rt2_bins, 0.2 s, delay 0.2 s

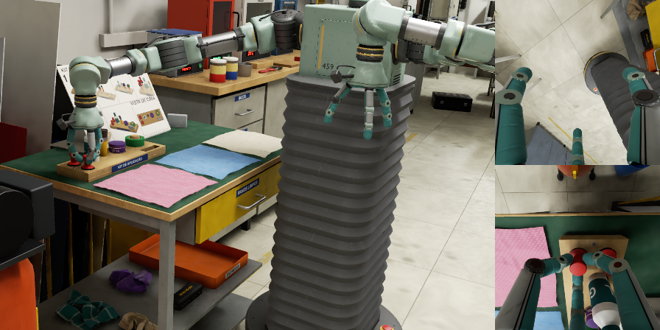R 553 -555 861, -1 1 -100, -49 -87 0, 19, tips 0 -16 146, 15 9 146, -17 10 147. L 417 176 1065, 0 0 -100, 0 -100 0, 142, tips 0 82 147, 71 -41 147, -71 -41 147. Base. Camera 1721 597 1382, -83 -46 -31, -50 87 6

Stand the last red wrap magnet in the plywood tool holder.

0 128 128 128 128 128 128 255 128 124 129 134 131 132 123 130 131 128 128 128 128 128 128 0 128 128 128 128 128 128 128 128 128 128 128 128
